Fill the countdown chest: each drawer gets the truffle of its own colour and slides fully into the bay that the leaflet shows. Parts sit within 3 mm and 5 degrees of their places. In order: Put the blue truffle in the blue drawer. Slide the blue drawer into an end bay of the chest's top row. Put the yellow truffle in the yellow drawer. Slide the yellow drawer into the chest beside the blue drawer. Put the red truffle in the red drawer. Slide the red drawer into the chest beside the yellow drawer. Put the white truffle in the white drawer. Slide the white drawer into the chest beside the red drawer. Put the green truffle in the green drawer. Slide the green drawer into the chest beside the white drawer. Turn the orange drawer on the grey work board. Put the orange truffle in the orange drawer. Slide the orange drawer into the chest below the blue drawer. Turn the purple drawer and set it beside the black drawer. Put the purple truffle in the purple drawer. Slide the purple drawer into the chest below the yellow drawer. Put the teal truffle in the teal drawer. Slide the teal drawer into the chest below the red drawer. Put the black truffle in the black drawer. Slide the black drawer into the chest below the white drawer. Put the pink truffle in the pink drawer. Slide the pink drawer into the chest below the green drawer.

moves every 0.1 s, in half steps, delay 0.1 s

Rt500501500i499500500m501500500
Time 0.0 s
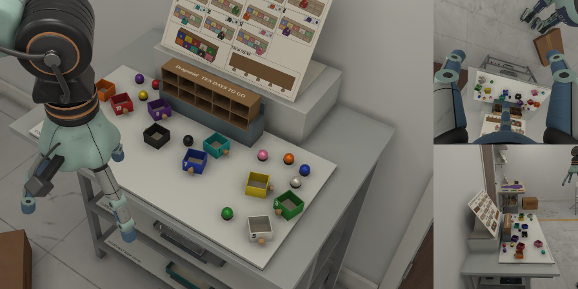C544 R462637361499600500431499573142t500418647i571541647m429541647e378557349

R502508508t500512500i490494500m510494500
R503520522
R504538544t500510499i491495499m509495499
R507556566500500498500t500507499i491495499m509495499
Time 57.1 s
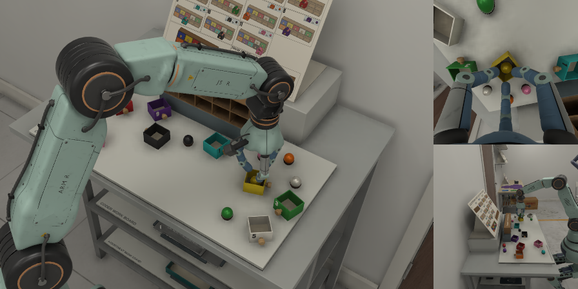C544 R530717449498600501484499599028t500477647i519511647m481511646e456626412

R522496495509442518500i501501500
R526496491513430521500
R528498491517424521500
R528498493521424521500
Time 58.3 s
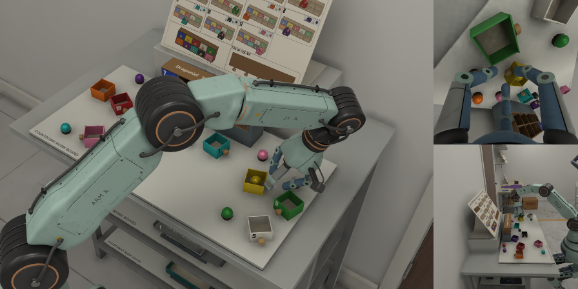C544 R541722446460591510412459522032t500476647i521512647m479512646e485646415

R500500502
hold
hold
hold
R498486500498502498500t500506500i496497500m504498500
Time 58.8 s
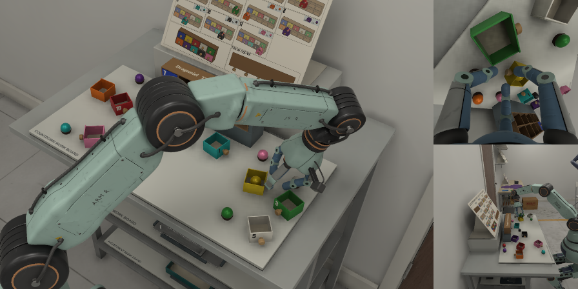C544 R541722446460591510412459522032t500476647i521512647m479512646e485646415

R496474500496508496500
R488470504488524492500t500506500i496497500m504498500
R480474505480542487500t500506500i495498500m504497500
R474482507477556483500t500506500i495498500m504497500
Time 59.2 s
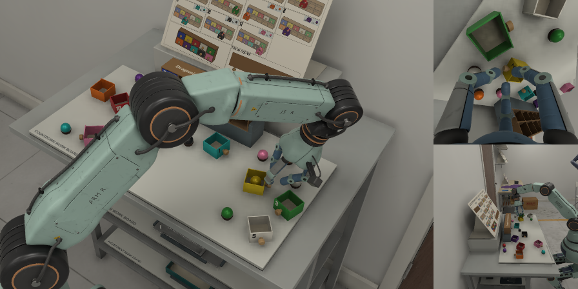C544 R540718446464593509413463532023t500481647i518510647m482510646e481642414

R472492509477564479500t500506500i495498500m504497500
R470500511479568477500t500505500i495497500m504498500
R468504511481568477500i495497500m504498500
R472508509485564477500m505498500
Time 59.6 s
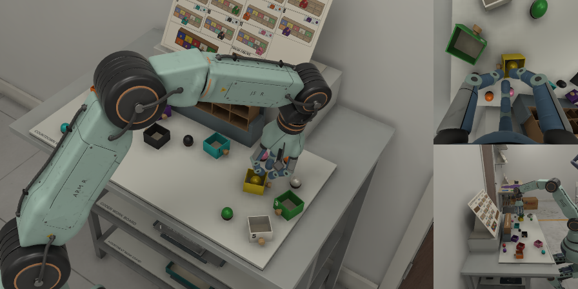C544 R534716448482598505433484573011t500489647i512507647m487507647e467632414

R476510507491558480500t500504498i496497497m504498498
R482512505495542486500t500500499i499499500m502499500
R490512504496524492500t500499500
R496508502498510496500
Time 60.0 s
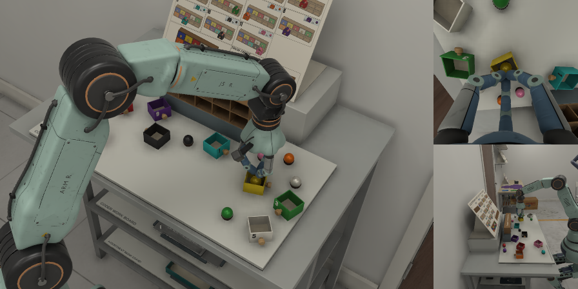C544 R529718449498600501468499595002t500492646i508505646m491505646e457626412

hold
hold
hold
hold
R502510498
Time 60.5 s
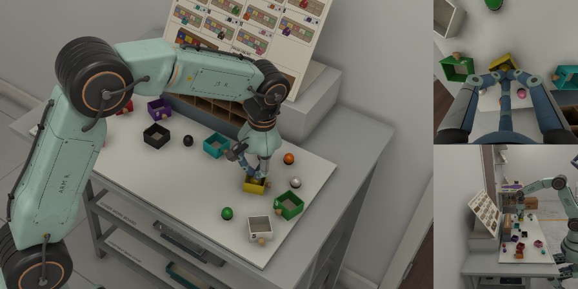C544 R529719450500600500472500596004t500490646i508505647m491505647e456626412

R502520498
R500516498
hold
R500502498
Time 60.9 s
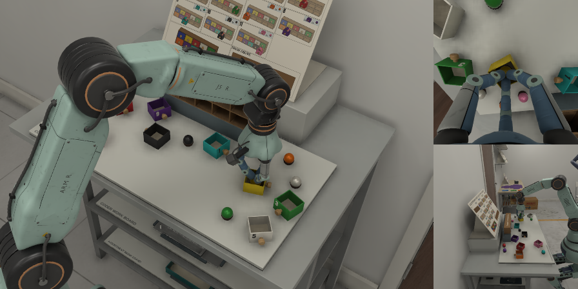C544 R529722449500600500472500596004t500490646i509505647m491505647e457626413

R502502498
R502502498
R502500498i500500499
R502490498
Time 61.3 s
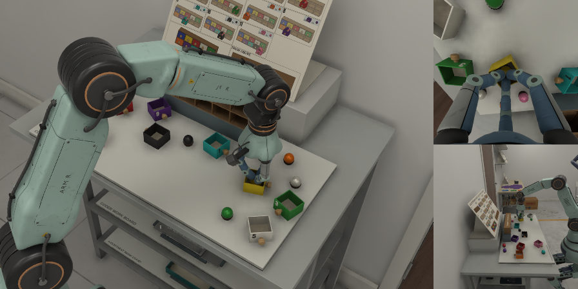C544 R529722449500600500472500596004t500490646i509505647m491505647e457626413

R500478500
R500482500
R500492500i500500501
hold
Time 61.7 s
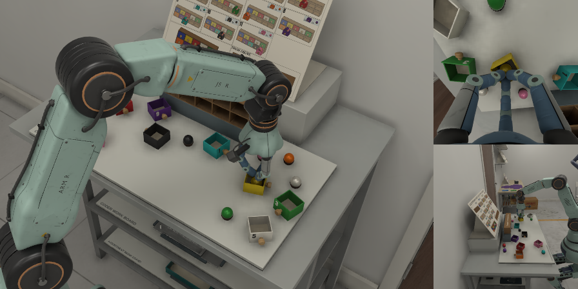C544 R529719449500600500472500596004t500490646i508505646m491505647e456626412

hold
R500494502t500494500i505503500m495503500
R500490500t500485500i513507500m488507500
R504490498502488504500
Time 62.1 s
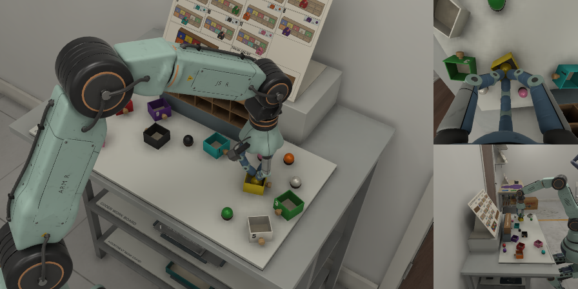C544 R529718449500600500472500596006t500489647i509505647m490506647e456626412

R510494496504474510500
R522496495507452518500
R530496493513432525500
R534496491519422527500
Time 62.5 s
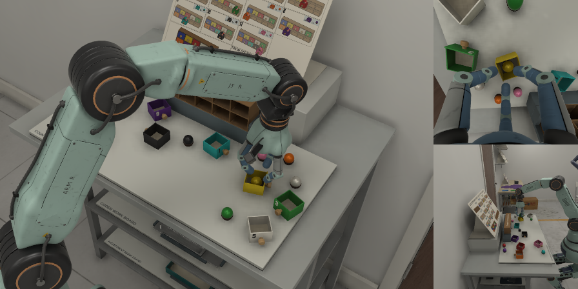C544 R532716448489599503448492585032t500475647i521512647m479512647e461628413

R534498491523420527500
R534508491527424525500
R530520491527432521500
R520530495521454515500
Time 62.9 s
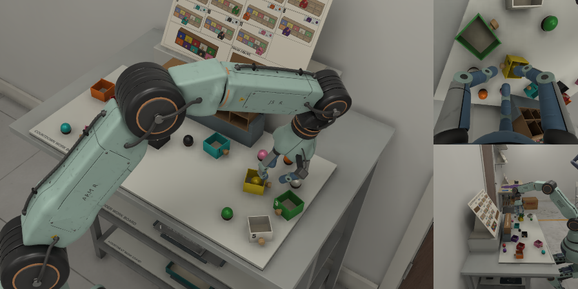C544 R538716447469595508417469546033t500475647i521512647m479512647e477639414

R510532498512478506500
R502522498504492502500
R500508500
hold
